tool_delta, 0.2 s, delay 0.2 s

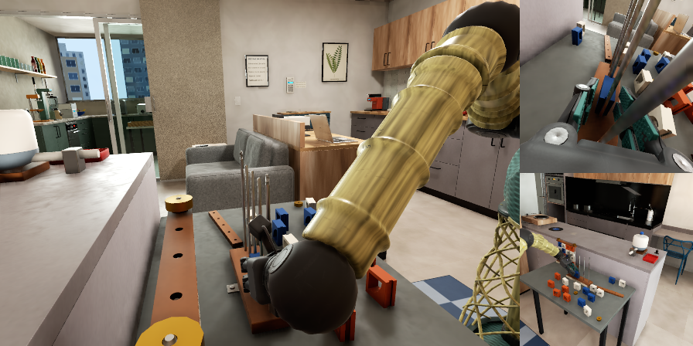R -6 288 452, -22 47 85, 97 1 25, 38. Base. Camera 350, -1 24 97, 100 3 0

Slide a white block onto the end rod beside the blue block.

R519500485500500500501 B500500500
